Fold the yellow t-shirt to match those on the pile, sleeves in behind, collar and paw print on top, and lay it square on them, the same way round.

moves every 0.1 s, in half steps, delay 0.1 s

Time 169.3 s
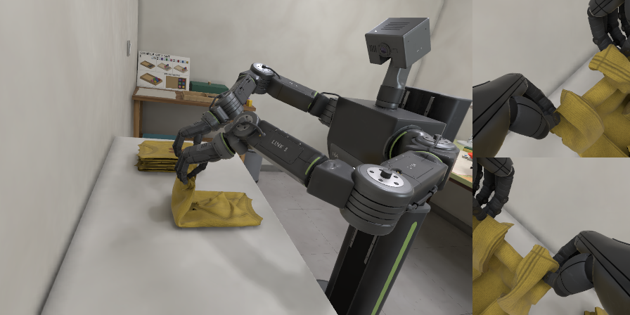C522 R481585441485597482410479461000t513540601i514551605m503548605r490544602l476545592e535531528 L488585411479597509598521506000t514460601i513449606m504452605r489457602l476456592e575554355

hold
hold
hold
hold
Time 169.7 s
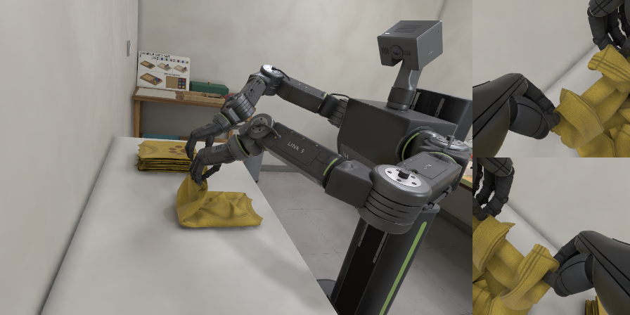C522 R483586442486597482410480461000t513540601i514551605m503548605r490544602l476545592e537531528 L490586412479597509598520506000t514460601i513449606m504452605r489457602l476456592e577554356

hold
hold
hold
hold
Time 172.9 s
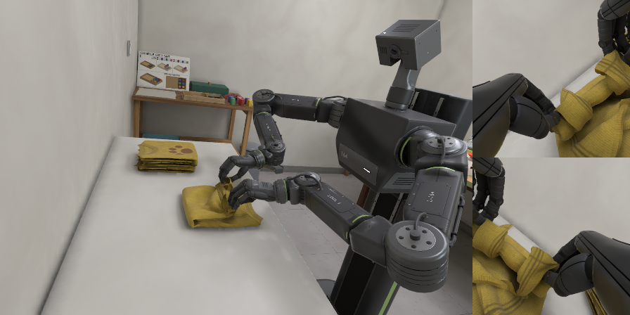C522 R509604449451580467426441468000t513540601i514551605m503548605r490544602l477545592e540556541 L516604419441580507581559505000t514460601i513449606m504452605r489457602l476456592e593576348

hold
L502498502
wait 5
R504502502 L502502500
R508506503 L504506502
R512510503 L506510503
R514512503 L508512503
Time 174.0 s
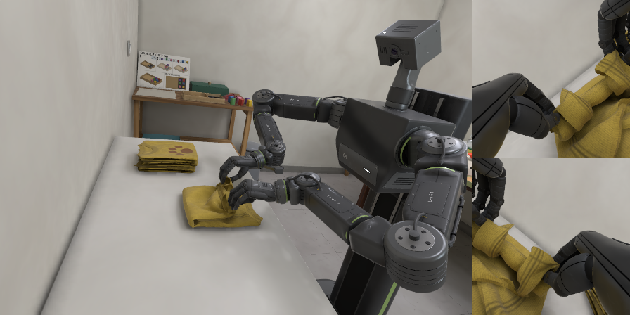C522 R509605449451580467426441468000t513540601i514551605m503548605r490544602l477545592e540557541 L516605419441580507581559505000t514460601i513449606m504452605r489457602l476456592e593577348

R514512503 L508512501
R516512504 L508512501
R514512503 L506512501
R514510503 L506512503
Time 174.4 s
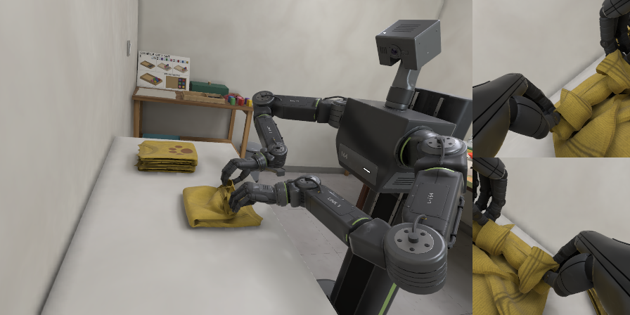C522 R511607449451580467426441468000t513540601i514551605m503548605r490544602l477545592e540558542 L517607419441580507581559505000t514460601i513449606m504452605r489457602l476456592e593578349

R510506503502500502500
hold
hold
R502500500500500500500
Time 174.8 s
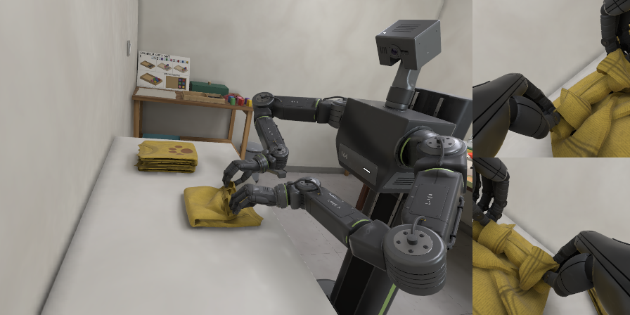C522 R512608450450580467426441468000t513540601i514551605m503548605r490544602l477545592e540559542 L517608420441580507581559505000t514460601i513449606m504452605r489457602l476456592e593579349

Lr500501500
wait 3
R502498500500500498500 L504498500500500498500t503480489m500509496
R504498500t502513493i503485494m501495497r500502500l500502500 L504496500t501487494i503517494m500506497r500498500l500498500
R504496500502500496500t500499500i503493498m501500499r500506500l500506500 L504496500500500496500t500502501i503508498m500500499r500493501l500494500
R504496500503500494500t499489503i503499499m501503500r500507500l500507500e496486498 L504496500498500496500t499511503i503503499m500498500r500493500l500494500
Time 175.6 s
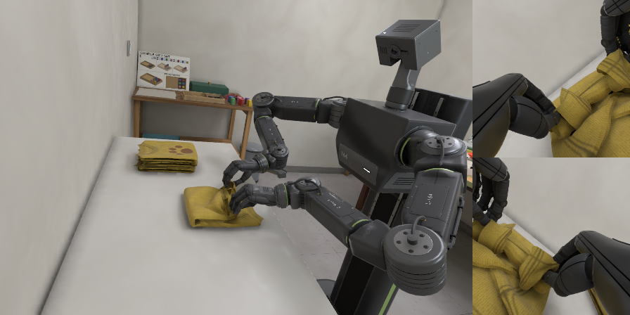C522 R512608450451581467425442468000t514539601i515551605m503548605r490545602l477546592e540559542 L517608420442581507581558505000t515460601i515448606m503452605r489457602l476455592e593579349

R504494500t498483503i502505500m500508501r500507500l500510500 L504496500499500494500t498518503i502496499m500492500r500490500l500489500
R504494500503500494500t498486503i501503500m500505501l500504500 L506496501t497512502i502498499m500497500r500496500l501496500
Rt499488501i500507500m500507500r500508500l500507500 L506494501501500494500t499511501i501493500m500494500r500493500l500493500
R506496501503500494500t500497500i500502500m500501500r500504500l500503500 L506494501501500494500t500503500i500497500m500498500r500497500l500497500
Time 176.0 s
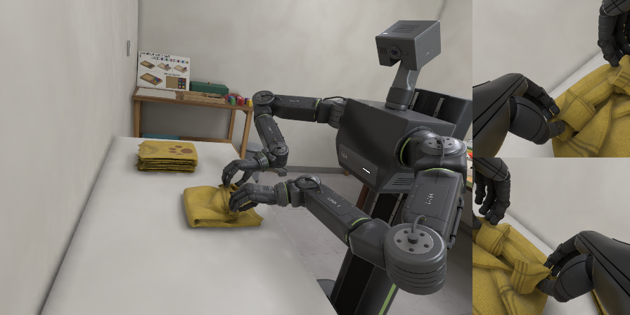C522 R513608450453583469424444467018t512524604i518554605m503555605r490552602l476555592e540557541 L518608420444583507583556505015t512475604i518448605m503447605r489448602l477446592e593578349

Rt501494500i500507500m500506500r500508500l500508500 Lt500506500i500492500m500493500r500492500l500492500
R506496501501500494500t501499500i500503500m500502500r500503500l500503500 L504496500500500496500t500501500i500497500m500498500r500497500l500497500
R504496502501500494500t500493500i500507500m500507500r500508500l500507500 L504496500501500494500t500506500i500493500m500493500r500493500l500493500
R504494502503500494500t500494500i500506500m500507500r500507500l501506500 L504496500t500507500i500493500m500493500r500492500l500492500
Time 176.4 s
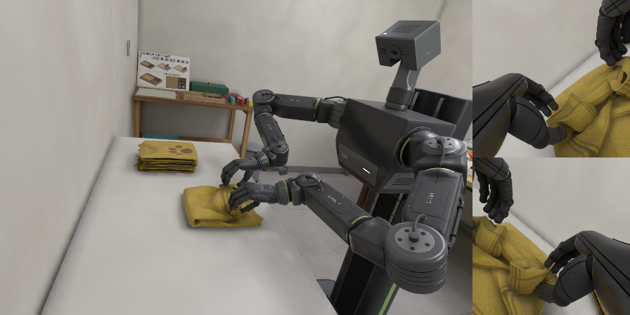C522 R513607450456584469422447466028t513519605i518559605m503559605r490560602l476562592e540556542 L519607420446584507584553505026t512480604i518441605m503442605r489441602l477440592e593577348

Rm500506500 L504496500m500493500r500493500
Ri500503500 L504496500500500498500
Rl500501500 L502498500
hold
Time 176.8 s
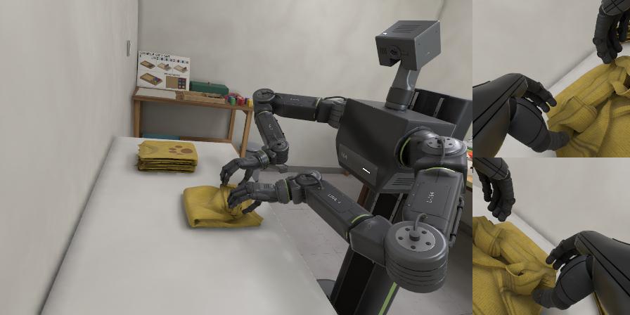C522 R514607450457585470421449466039t513514604i518565605m503566605r490566602l477567592e540555542 L519607420448585507585552505039t512486604i518435605m503435605r489434602l477432592e593577348

hold
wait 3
R506490501503500492500 L506488501501500490500
R508480503506498483500 L510480499502500480500
R508470505511498473500 L512470499501500470500e483454494
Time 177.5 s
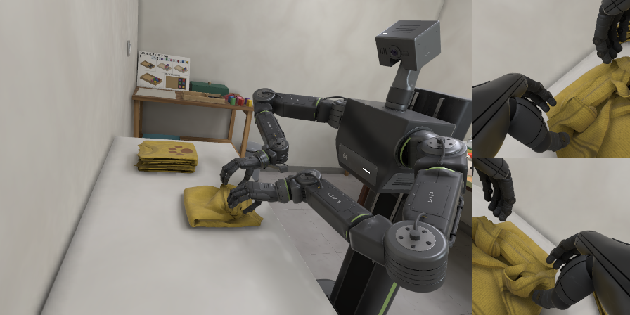C522 R514606450460587471420452465040t513513604i518566605m503566605r490566602l477568592e540554542 L519606420451587508587548506040t512486604i518434605m503434605r489434602l477432592e592575348

R507466509514498467500t500497500i500503500m500502500r500502500l500503500 L512466499502502464500t500503500i500498500m500498500r500498500l500498500
R503464508516496465500m500503500r500503500 L510464497502504460500i500497500m500497500r500497500l500497500
R499464508516494463500m500502500r500502500 L510464497504506460500i500498500m500498500r500498500l500498500
R497466508514490463500t500494500i500506500m500506500r500506500l500503500e509430507 L509464495504510460500t500506500i500494500m500494500r500494500l501497500
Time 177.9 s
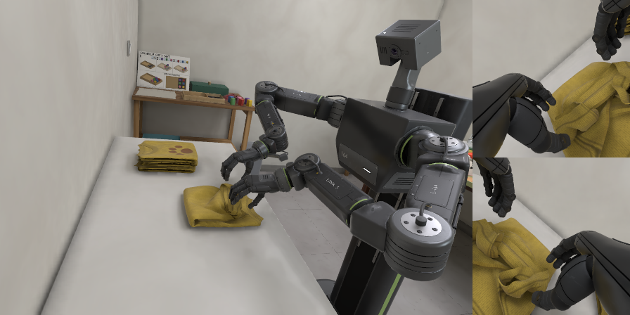C522 R515602452477595478413469461045t513511605i518568605m503568605r490569602l477571592e541545543 L521602419469595509595530505044t512489604i518432605m503432605r489432602l476429592e589568347

R495466508514488463500t500497500i500502500m500502500r500502500l500502500e510436503 L507466495504512460500t500502500i500498500m500498500r500498500l500498500
R495468506512486465500t500493500i500506500m500507500r500507500l500506499e510442501 L505468492504514462500t500507500i500493500m500493500r500493500l500495499
R493472505510486467500t500493500i500507500m500507500r500507500l500507498 L503472492506516466500t500508500i500493500m500493500r500493500l500495499
R496478504507488477500 L503480494
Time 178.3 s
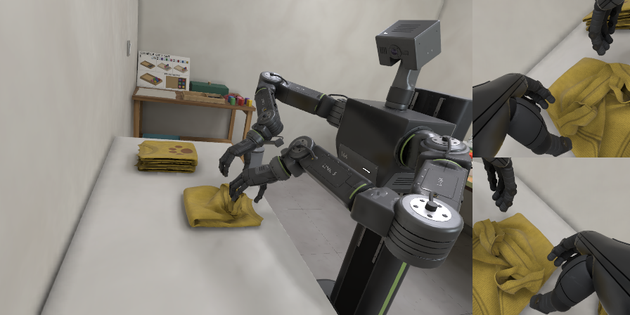C522 R515597453496599484412489453058t512504605i518575605m503575605r490575602l477577591e542536544 L522597418490599513599511499058t512496605i518425605m503425605r489425602l477424591e588561346

Ll500496499
hold
R502496500500500498500
L502498500500500498500
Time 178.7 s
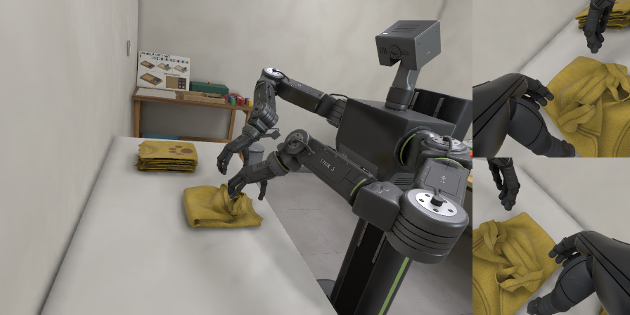C522 R514596453503599485413495450065t512501605i518578605m503578605r490578602l477580590e543534544 L523596418495599514600506496065t512500604i518422605m503422605r489422602l477422590e588559346

R502500500
hold
hold
R492500495505498492500 L492500503499502492500
R483502488512498485500 L479502504498502482500
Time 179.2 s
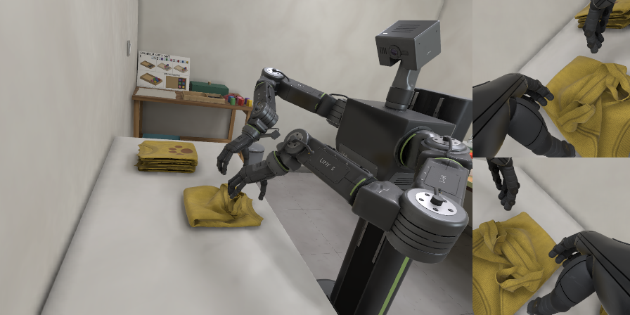C522 R514596453503599485413495451065t512501605i518578605m503578605r490578602l477580590e543534544 L523596418496599514600505496065t512500604i518422605m503422605r489422602l477422590e588559346

R476504481516496478500 L469504505497504474500e458472532
R472506479519496476500 L465506506497504470500e454460535
R474506479517496476500 L467506507497504472500e456452536
R476506481514496477500 L471508507497504474500e460454534
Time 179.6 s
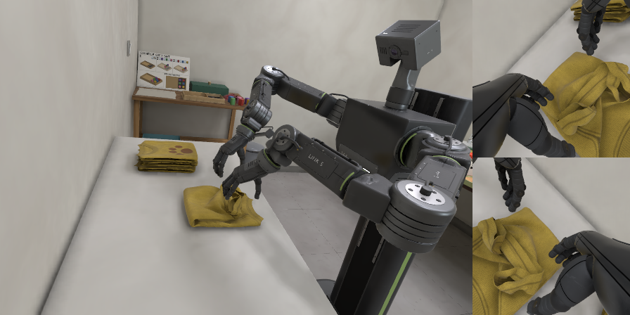C522 R511597451514599493414509449065t512501605i518578605m503578605r490578602l477580590e540531537 L518597419510599513599491494065t512500604i518422605m503422605r489422602l477422590e582554351

R480508484512498481500 L475510505496502477500
R483512488512498483500 L479512504496502481500
R487516491 L486514503497502486500
R492520495505500492500 L490518501
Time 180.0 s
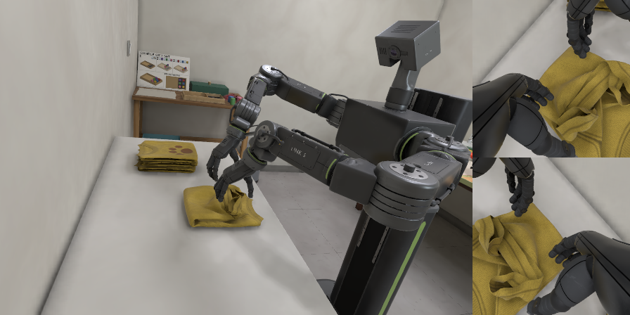C522 R508598449525597500417521449065t512501605i518578605m503578605r490578602l477580590e538532530 L515598419522597511597479493065t512500604i518422605m503422605r489422602l477422590e577550355

R496524498e494508485 L496524500
R500530500 L498530500
R500534500 L500534500
R502534500 L502534500
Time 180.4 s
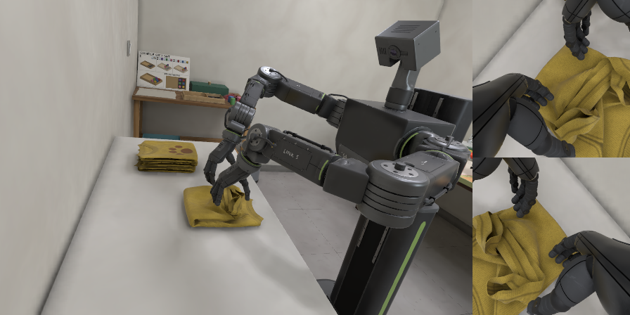C522 R507602448527596502417524449065t512501605i518578605m503578605r490578602l477580590e537533529 L514602419525596510597476492065t512500604i518422605m503422605r489422602l477422590e576552356

R506526501 L506526501
R512518503 L512518503
R522512504 L522512504
R531508507 L531508507
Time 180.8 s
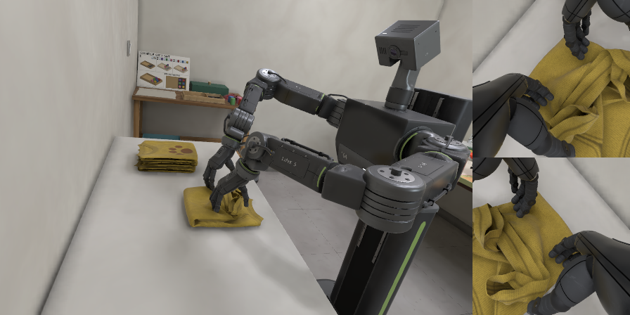C522 R507606448527596502417524449065t512501605i518578605m503578605r490578602l477580590e536535529 L514606420525596510597476492065t512500604i518422605m503422605r489422602l477422590e577554356

R537506508 L537504508
R539502510 L539504510
R539502510 L539502510
R539502510 L539502510
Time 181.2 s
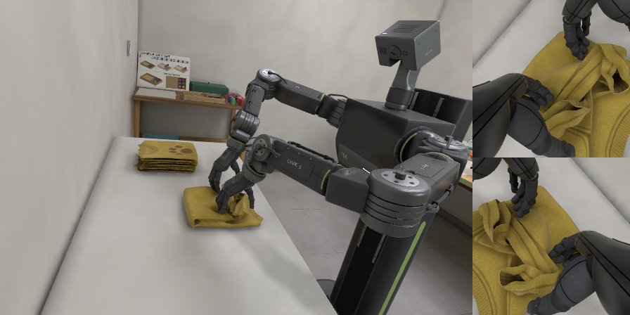C522 R512608449527596502417524449065t512501605i518578605m503578605r490578602l477580590e537535531 L520607421524596510597476492065t512500604i518422605m503422605r489422602l477422590e579555354

R537502510e503494506 L539502508
R537502508 L537502508
R537502508 L537502508
R537502508 L537502510
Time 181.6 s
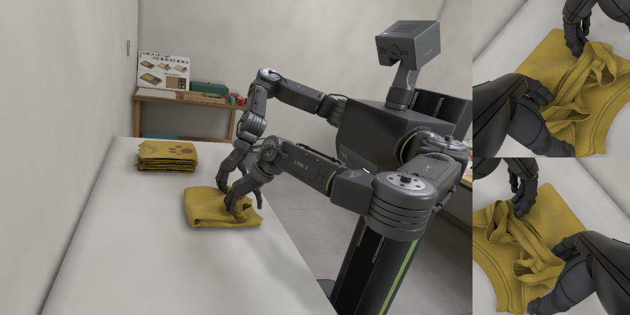C522 R518608451527596502417524449065t512501605i518578605m503578605r490578602l477580590e538534533 L525608422524596510597477492065t512500604i518422605m503422605r489422602l477422590e580555352

R537502510 L537502510e507496493
R537504510 L537504510e504498496
R537504510 L537504510e505492494
R537504508 L537504510e505490494
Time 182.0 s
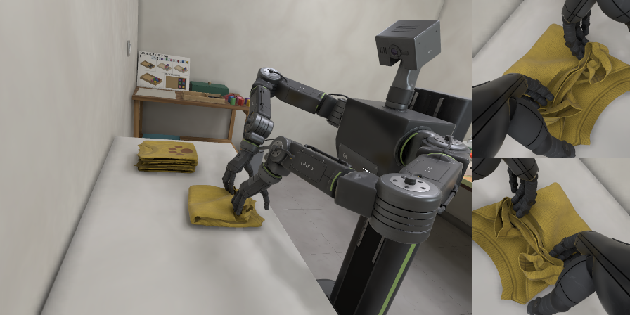C522 R523609452527596502417524449065t512501605i518578605m503578605r490578602l477580590e538534535 L531609423524596510597476492065t512500604i518422605m503422605r489422602l477422590e581555351

R537504508 L535504508e505486494
R537504508 L537504508e502484498
R539504510 L539504508e505486494
R541504510 L541504508e504494496
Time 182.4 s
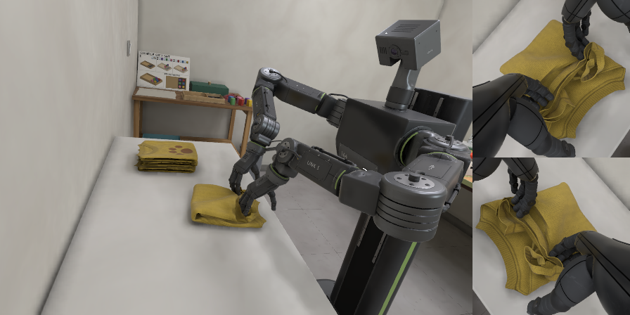C522 R529609453527596502417524449065t512501605i518578605m503578605r490578602l477580590e539534536 L536609425524596510597476492065t512500604i518422605m503422605r489422602l477422590e582553350

R541504510 L541502510
R539504510 L539502510
R535504508 L535502510
R531502507 L529502507e500490500
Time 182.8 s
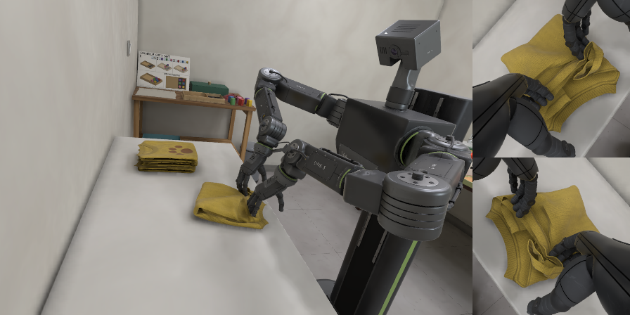C522 R534610455527596502417524449065t512501605i518578605m503578605r490578602l477580590e539534537 L541610426524596510597476492065t512500604i518422605m503422605r489422602l477422590e583552350

R524500505 L523500507e498482502
R518496504 L516496504e498476500
R512490503 L512490503
R510484503 L508484501
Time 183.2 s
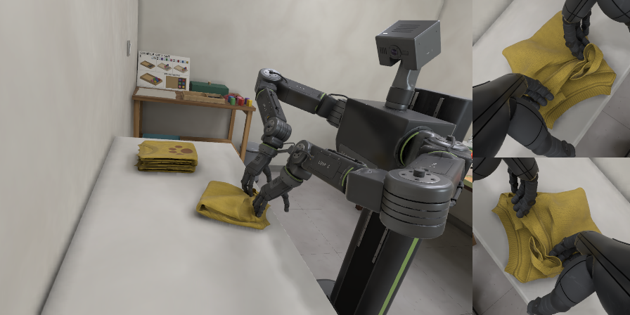C522 R538610456527596502417524449065t512501605i518578605m503578605r490578602l477580590e539535538 L545610427524596510597476492065t512500604i518422605m503422605r489422602l477422590e583550350

R508478501 L508478501
R506474501 L506474501
R504468500 L506468501e502476498
R504466500 L506466501e502468500
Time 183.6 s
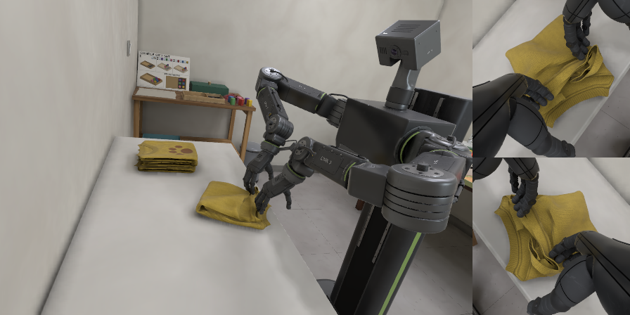C522 R539607456527596502417524449065t512501605i518578605m503578605r490578602l477580590e540533538 L546607427524596510597476492065t512500604i518422605m503422605r489422602l477422590e583548349

R504464500e508474503 L504464502e500460502
R504464500 L504464502e502462500
R504472500 L502472500e502470502
hold
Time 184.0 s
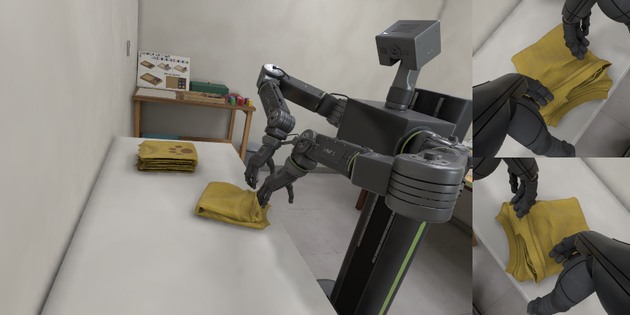C522 R539602456527596502417524449065t512501605i518578605m503578605r490578602l477580590e541529539 L546602427525596510597476492065t512500604i518422605m503422605r489422602l477422590e583542350

hold
hold
hold
hold
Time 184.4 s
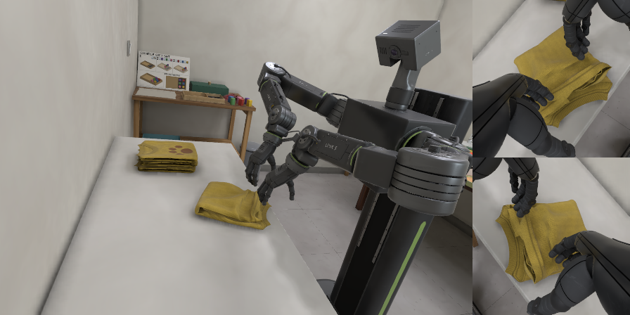C522 R539600456527596502417524449065t512501605i518578605m503578605r490578602l477580590e542529539 L546600427525596510597476492065t512500604i518422605m503422605r489422602l477422590e584541350

hold
R486494503500504502500t500502500i500498500m500499500r500498500l500498501 L484494500500502502500t501497500i500502500m500501500r500502500l500501500
R470490503500508504500t500509500i500494500m500497500r500496500l500497501 L464490500500504504500t501491501i500506501m500503500r500504500l500502501
R455486503499512506500t500502500i500499500m500499500 L446488498499504506500t500498500i500502500m500501500
R449486503499516508500t501510500i500494500m500496500r500496500l500496501 L438488499499506508500t500490500i500506500m500504500r500504500l500502500
R445488504499518508500t500501500i500497500m500498500r500498500 L434488497499506508500t500501500i500501500m500502500r500502500
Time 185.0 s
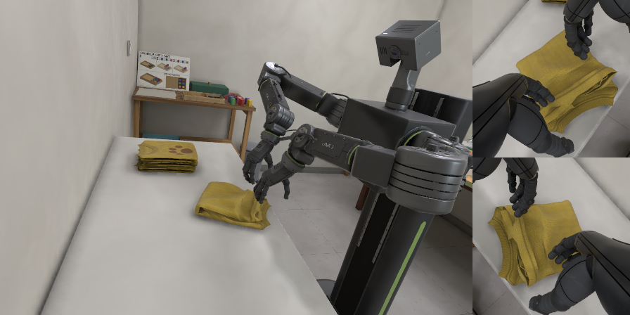C522 R535599456525597500415522453058t512506605i518575605m503576605r490575602l477576591e542529540 L541599427523597510597478490057t513495605i518426605m503424605r489425602l477424591e582541351

R443490504497518508500t500503500m500499500r500496500l500496501 L430490497499508508500t500497500i500503500m500502500r500504500l500503500
R441492504497518508500t500512499i500492500m500495500e500496500 L426492498501510508500t501487499i500508500m500505500
R439492506497520508500t500502500i500497500r500496500l500497500 L422494498501510508500t500498500i500504500r500504500l500503500
R437494505499520510500t500499500i500498500m500495500l500498500 L422494498501510510500i500501500m500502500e477502524
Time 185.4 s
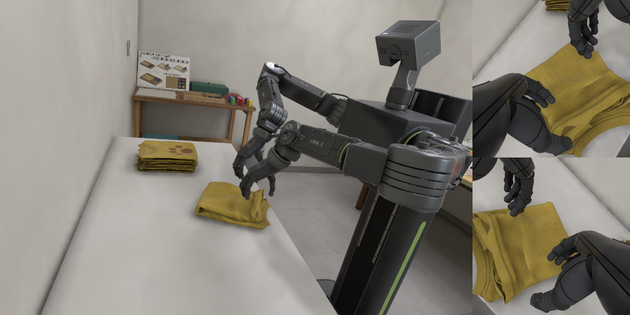C522 R526598456522598497410519461044t513514605i518568605m503572605r490571602l477572592e542528540 L530598427520598509597481486044t513486605i518432605m503428605r489429602l477428592e579541353

R435496505499520510500t500496500i500499500m500496500r500497500l500497500 L420496498499510510500t499503500i500499500m500504500r500503500l500503500e475498528
R435498505499520510500i500499500 L420498498499510510500m500503500
R437502505499520508500t500501500i500498500m500498500r500498500 L420500500499512508500t500498500i500502500r500502500l500502500
R437504507499520508500t500503500i500498500r500498500l500499500 L419504502501512508500t500497500
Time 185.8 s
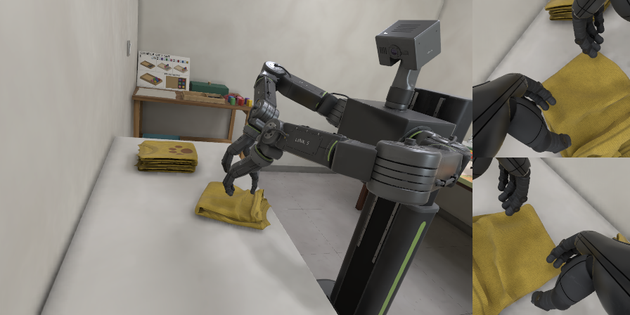C522 R515597457517598494405514471044t513511604i518567605m503568605r490568602l477569592e541529539 L517597426516598507597485481044t512488605i518432605m503432605r489432602l477431592e576541357

R439508508499520508500t500510499i500495500m500498500r500498500l500498500 L421508504501512508500t501489498i500507499m500503499r500502500l500502500
R441512506499520508500t500502500i500499500m500499500r500498500 L423512504501512508500t500498500i500502500m500501500
R443516506499520506500t500509499i500495500m500496500r500498500l500498500 L425516506501512508500t501492499i500505500m500504500r500502500l500502500
R445518506499518506500t500497500i500501500m500498500 L429518507501512506500t500504500i500499500m500502500
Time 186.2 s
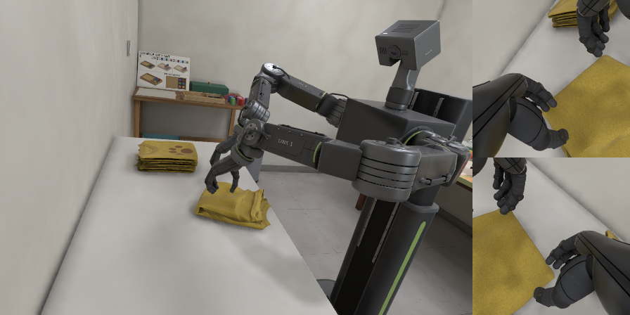C522 R505599458512599493402511481036t513517604i518564605m503566605r490566602l477567592e540531537 L504599427514599507596489474035t513482604i518437605m503434605r489434602l477433592e571544363

R449520507499518506500t500498500i500501500m500498500l500499500e490512481 L433520509503512506500t500503500m500502500
R451520507499516506500i500501500r500499500 L437522509503512506500r500501500
R457520506499514506500 L445520508503510506500
R470514503 L461514506502508504500
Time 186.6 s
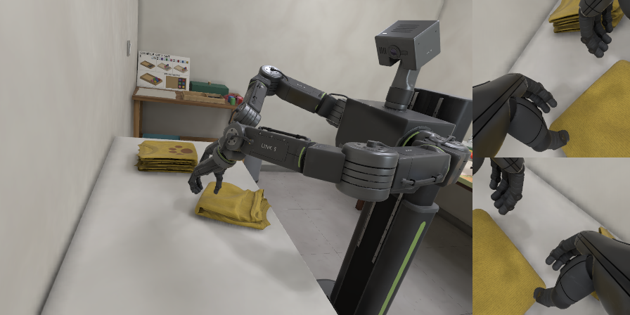C522 R497602459509599491401508490036t513516604i518564605m503564605r490564602l477566592e539533534 L494602428512599507594491468036t513485604i518436605m503436605r489435602l477434591e567549369

R484508502500506502500 L479508504
hold
hold
hold
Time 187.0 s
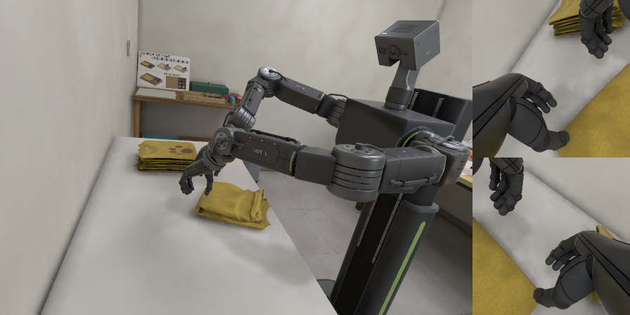C522 R494604459508599491400507493036t513516604i518563605m503564605r490564602l477566592e538533533 L490604429511599508593493465036t513485604i518436605m503436605r489436602l477434591e566550371

hold
R502502500 L502504500
R504508500 L502508500
R504514498 L502514500
R504516498498502502500 L502516498500500502500
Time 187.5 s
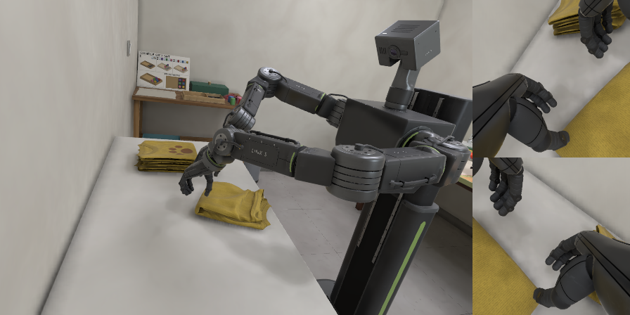C522 R494605459508599491400507493036t513516604i518563605m503564605r490564602l477566592e538534533 L489605429510599508593493465036t513485604i518436605m503436605r489436602l477434591e566551371

R504518498 L502518498e498504504
R504520500 L502520498
R504520500 L504520500
R504522500 L502520500
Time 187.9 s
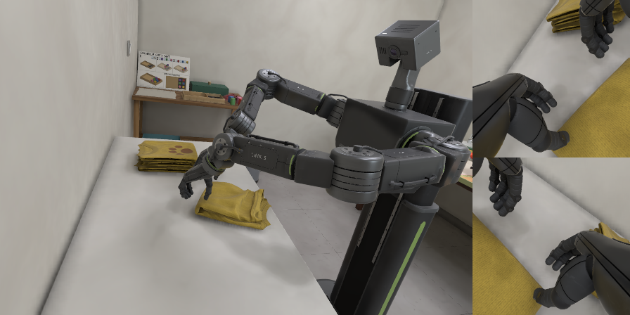C522 R494608459507599490400507494036t513516604i518563605m503564605r490564602l477566592e538536533 L489608429510599507594493465036t513485604i518436605m503436605r489436602l477434591e566551371

R504522498500500502500 L502522500500502502500
R504522498 L502522498
R504522498 L504522498
R502520500 L504520498
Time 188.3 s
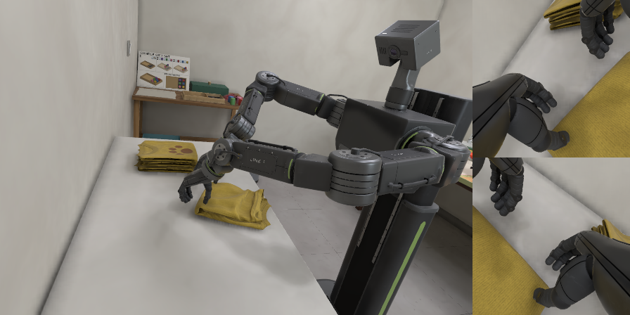C522 R494611459506599490400506494036t513516604i518563605m503564605r490564602l477566592e537538533 L489611428509599507593494464036t513485604i518436605m503436605r489436602l477434591e566553371

R502520500500502502500 L504520500
R502520500e497508494 L502520500
R504518500 L502518500500500502500
R504516500 L502516498
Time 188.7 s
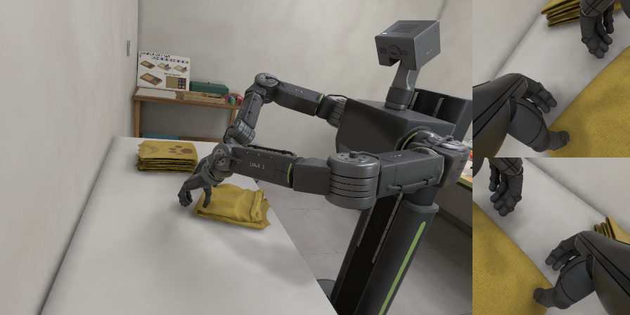C522 R494615459506599489400505495036t513516604i518563605m503564605r490564602l477566592e537539532 L489615428509599507593494464036t513485604i518436605m503436605r489436602l477434591e566555372

L504510498
R502506500
Rt500499500 L502502500
hold
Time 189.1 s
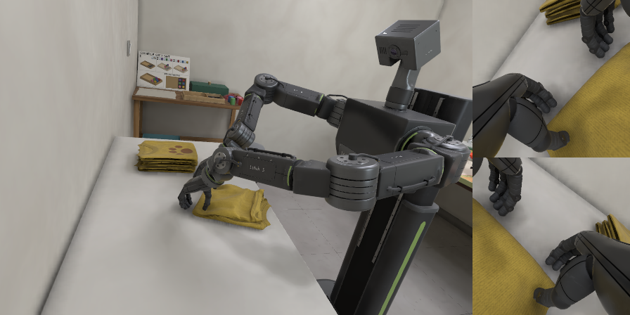C522 R495616459506599489400505495035t513516604i518563605m503564605r490564602l477566592e536540532 L490616428508599507593495464036t513485604i518436605m503436605r489436602l477434591e566556372

hold
Rt500498501
hold
hold
R502502500 L502502500
Lt500500501
L502504500
R502504500
Rt500498500
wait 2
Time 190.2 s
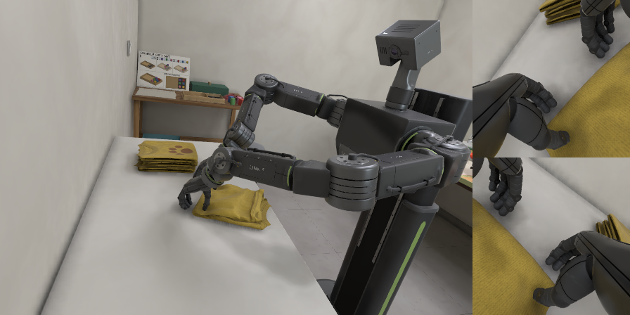C522 R495616459506599489400505495036t513515604i518563605m503564605r490564602l477566592e536540532 L489616428509599507593495464036t513485605i518436605m503436605r489436602l477434591e566556372

Rt500497500
L502506500
Rt500501500i500498500m500498500r500498500l500498500 Lt500498499i500502500m500502500r500502500l500502500
R504504498t500505500i500497500m500499500r500494500l500494500 L504504498t500494499m500501500r500505500l500506500
Rt500501500i500498500m500498500r500498500l500499500 Lt500497499m500501500r500502500l500503500
R504504498t500505500i500497500r500495500l500495500 L504504498t501496500r500504500l500504500
R504504500t501514497i500493498m500496499r500496500l500495500 L504504498t501488498i500506500m500503500r500503500l500503500
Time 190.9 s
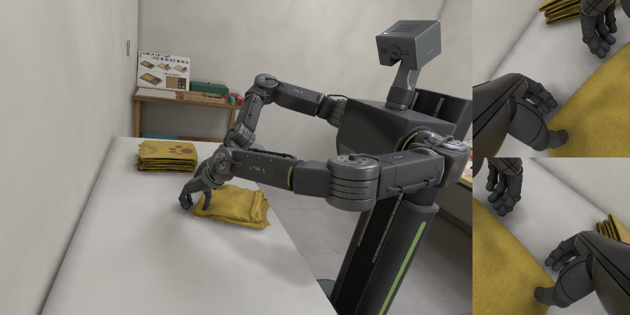C522 R495616459506599489400505495031t512518604i518560605m503562605r490560602l477563592e536540531 L490616428509599507593495464033t512483604i518438605m503438605r489439602l477438592e566556372

Rt500503500i500497500m500496500r500498500l500497500 Lt500496500i500504500m500504500r500502500l500502500
R504502500t501507499i500496500m500497500r500497500l500496500 L504502498t500493499m500502500r500503500l500502500
R504502500t501515495i500492498m500495499r500497500l500497500 L504502498t500501501i500501500m500501500r500502500
R506504501t503527489i499484495m500492497r500496500l500496500 L506504499t500498501i500504500m500504500r500503500l500503500
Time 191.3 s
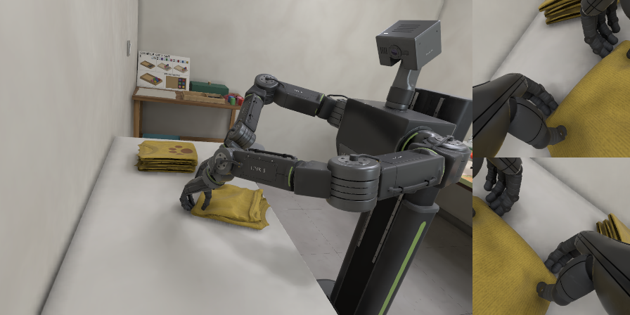C522 R496616459506599489400505495017t513526603i518554605m503557605r490556602l477557592e536540532 L490616428509599507593495464024t513478604i518442605m503441605r489443602l477441592e566556371

Rt503526489i499485495m500492498r500496500l500497500
R506504501m500493498r500496500l500496500 L506504499t500497500i500504500m500504500r500504500l500504500
R506502501i500487496 Lt500499500i500501500m500500501r500504500l500504500
Rt502516492i500486495m500493498r500497500l500497500 L506506499t501486496i499507498m500503499r500504500l500504500
